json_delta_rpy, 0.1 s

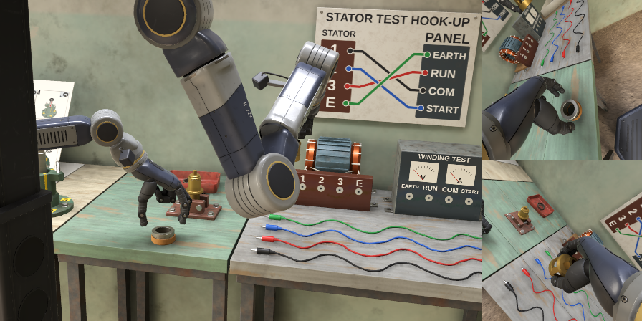R 437 -286 207, 0 0 -100, 84 55 0, 39, tips 16 18 124, 23 73 125, 6 73 126, -10 43 56, -22 42 51. L 311 -48 53, 0 0 -100, -67 74 0, 68, tips 15 -5 125, 24 -88 125, 6 -88 126, -10 -41 66, -21 -39 59. Base. Camera -718 -680 548, 88 39 -28, 41 -91 3

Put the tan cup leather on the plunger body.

{"right": {"grip": 0.26}, "left": {"position": {"x": 0.6, "y": 0.1, "z": -3.3}}}
